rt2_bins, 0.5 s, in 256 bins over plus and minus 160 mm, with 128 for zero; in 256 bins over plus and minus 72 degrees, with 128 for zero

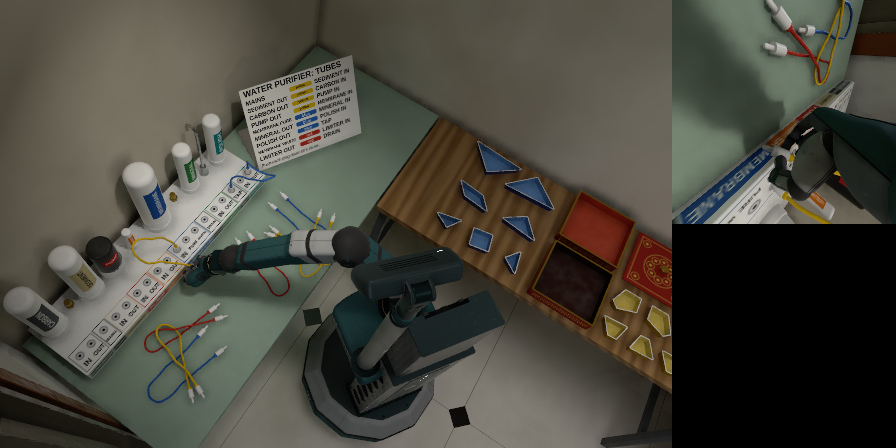R 405 563 59, 77 17 -61, -48 79 -39, 2, tips 18 33 107, 19 57 107, 7 44 63. Base. Camera -260 534 1580, 38 -26 -89, -37 -92 11

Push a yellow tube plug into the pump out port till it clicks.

0 116 134 173 139 124 128 255 128 128 128 128 128 128 128 128 128 128 128 128
